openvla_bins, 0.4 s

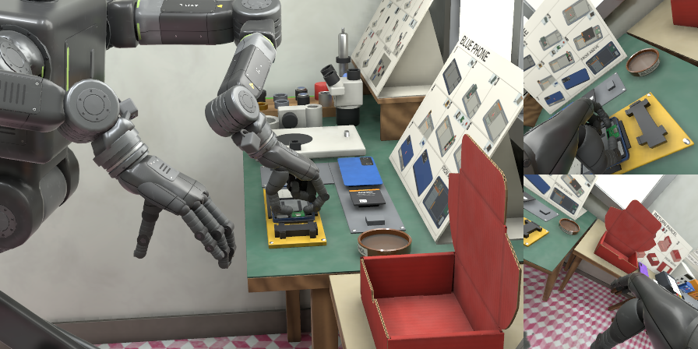R -103 101 1073, 5 94 34, 99 1 -16, 96, tips 15 -12 123, 21 106 124, 4 106 125, -13 107 122, -28 104 102. L 64 72 1435, 4 94 34, -99 8 -10, 9, tips 17 -30 107, 18 -63 108, 6 -45 64, -10 -42 57, -22 -41 52. Base. Camera 1329, -5 -94 -35

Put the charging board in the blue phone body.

128 128 128 128 128 128 255 128 128 128 128 128 128 128 128 128 128 128 128 128 128 128 128 128 128 128 128 128 32 128 132 129 128 123 130 128 128 128 128 128 128 128 128 128 128 128 128
